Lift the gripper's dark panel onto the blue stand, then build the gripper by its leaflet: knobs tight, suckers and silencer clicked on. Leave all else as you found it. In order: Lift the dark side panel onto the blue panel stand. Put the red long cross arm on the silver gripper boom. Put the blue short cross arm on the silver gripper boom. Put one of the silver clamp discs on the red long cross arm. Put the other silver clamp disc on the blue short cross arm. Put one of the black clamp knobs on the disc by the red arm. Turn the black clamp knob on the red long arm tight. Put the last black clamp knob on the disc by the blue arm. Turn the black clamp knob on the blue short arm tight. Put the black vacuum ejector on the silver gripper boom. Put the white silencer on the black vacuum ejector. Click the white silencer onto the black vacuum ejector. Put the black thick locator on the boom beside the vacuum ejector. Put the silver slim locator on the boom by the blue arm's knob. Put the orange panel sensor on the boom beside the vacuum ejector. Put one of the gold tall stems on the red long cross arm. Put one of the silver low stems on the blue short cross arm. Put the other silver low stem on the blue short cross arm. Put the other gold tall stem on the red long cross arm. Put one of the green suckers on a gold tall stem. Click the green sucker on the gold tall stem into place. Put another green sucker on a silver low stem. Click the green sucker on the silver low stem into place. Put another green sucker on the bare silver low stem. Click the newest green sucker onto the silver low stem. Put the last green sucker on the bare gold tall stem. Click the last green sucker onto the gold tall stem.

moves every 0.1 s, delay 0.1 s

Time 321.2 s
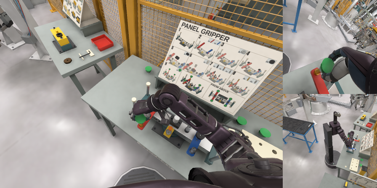C555 R499634310500600500401500511038t513512604i520563605m505563605r491536547l482535543e574612275 E492555

R501497500501501499500t500497500i500504500m500504500e509491506
R509484497501503500500t500493500i500509500m500509500r500499501l500500501e519483507
R521470494500505500500t500488500i500513500m500513500r500498503e527480503
R536467490500509500500t500492500r500499505l500499503e536478491
R546473488500512500500m500506500l501497504
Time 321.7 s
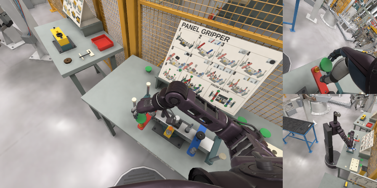C555 R503628309500600500401500514055t512505605i520572605m505572605r491535548l481535543e581606277 E492555

R552479488500513500500r500500502l501499505
R553482490499513500500r500501503
R552483492499513500500
R549484493500513500500r500500502l500500501e543440461
R544485495500512499500l500500501e532449461
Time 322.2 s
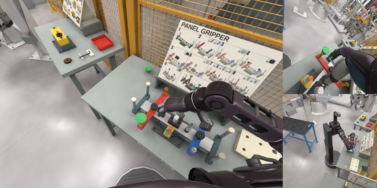C555 R528617304500600500406500535065t512500604i520578605m505578605r491535553l482533549e604588263 E492555

R539486497500510499500r500499501e514481460
R538486498500510499500l500500501e502507457
R544486499500512500500e496516455
R551485499499513499500r500500501
R556483501499514499500
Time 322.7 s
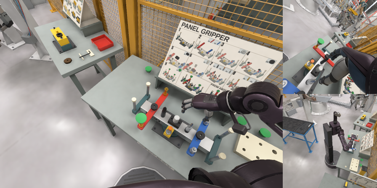C555 R549609303499600501415499552065t512500604i520578605m505578605r491534555l482533550e612579243 E492555

R556482502500515499500
R555483504500515499500
R555483505499515499500e500496486
R555483507499514499500e505485490
R554483509499514499500e507481494
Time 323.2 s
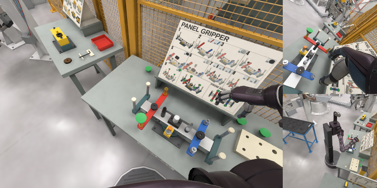C555 R579600305500600501431499573065t512500604i520578605m505578605r491534556l482533550e609583230 E492555

R555482511500514499500e507481498
R554482512500514500500e507481502
R554483513500515500500e507481506
R553483514499515499500e507482509
R553483516499515499500e507482514
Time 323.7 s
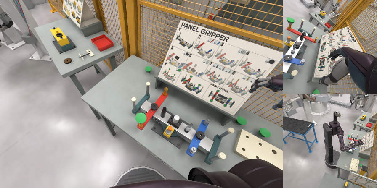C555 R605591311499600501450499587065t512500604i520578605m505578605r491534556l482533550e612573230 E492555

R552484517500514499500e507481518
R551492518500514499500e506482519
R547502518500513499500
R536523514500510499500
R523543509500507499500
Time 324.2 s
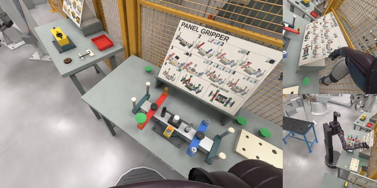C555 R629586320500600501470499595065t512500604i520578605m505578605r491534556l482533550e615564238 E492555

R513557504
R508559502500503499500e497516500
R506561501e495521502
R503561500500502500500
R501561500
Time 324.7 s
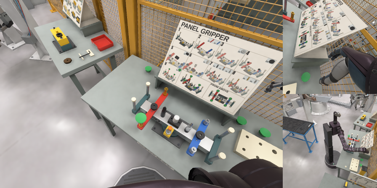C555 R636613322501600501476499597065t512500604i520578605m505578605r491534556l482533550e614569240 E492555

R500561499
R500558499
R499553499
R498535500
R497516500
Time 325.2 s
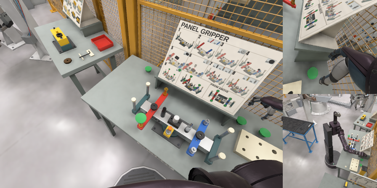C555 R636640322500600501476499597065t512500604i520578605m505578605r491534556l482533550e611578244 E492555

R498503499
hold
hold
hold
R498518501
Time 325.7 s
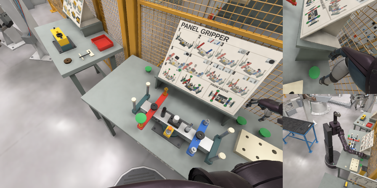C555 R636642322500600501476499597065t512500604i520578605m505578605r491534556l482533550e610581245 E492555

R498536501499500501500
R498547501
R498542501
R497528500
hold
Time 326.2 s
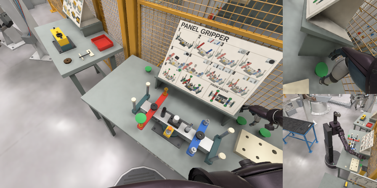C555 R636659322499600500476500597065t512500604i520578605m505578605r491534556l482533550e605590253 E492555

hold
hold
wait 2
R499499500
R499501500t500505500i500495500m500495500
R500513501500500499500
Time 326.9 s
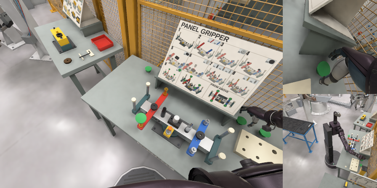C555 R636660322499600500476500597065t512500604i520578605m505578605r491534556l482533550e604592254 E492555

R499523501t500505500i500495500m500495500
R498520501t500505500i500495500m500495500
R498508501t500505500i500495500m500495500
Rt500505500i500495500m500495500
Rt500504500i500495500m500495500
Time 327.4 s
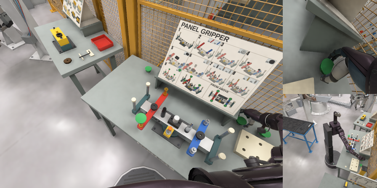C555 R636667323500600500476500597049t512508604i520570605m505570605r491534556l482533550e600595261 E492555

Rt500504500i500495500m500495500
Rt500504500i500495500m500495500
Rt500504500i500495500m500495500
Rt500499500i499500500m500495500
R498499499t501503500i499499500m500499500
